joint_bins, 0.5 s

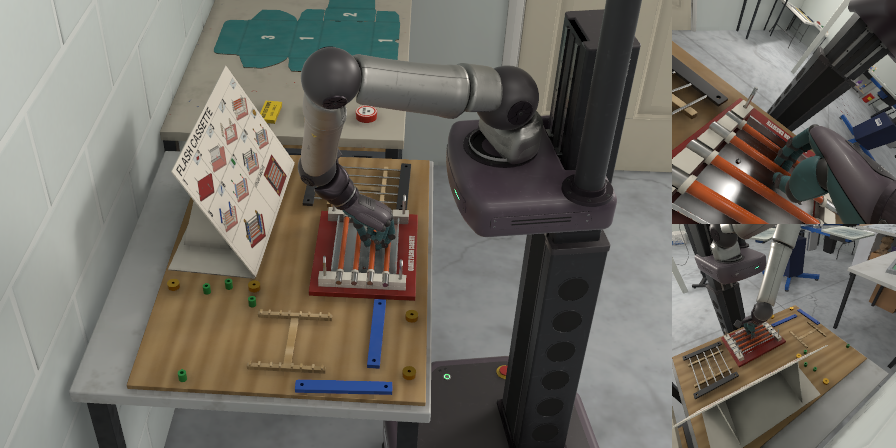R joints -14 72 -32 110 -141 -52 -37, 288 -94 53, -1 -2 -100, -99 15 0, 7, tips 15 35 124, 23 57 125, 6 57 126, -10 43 56, -22 42 51. Torso joints 798. Base. Camera 482 1424 1345, -6 -77 -63, -100 9 -1

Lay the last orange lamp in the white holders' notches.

128 129 128 128 129 129 128 0 128 128 128 128 128 128 128 128 128 128 128 128 128 128 128 128 128 128 128
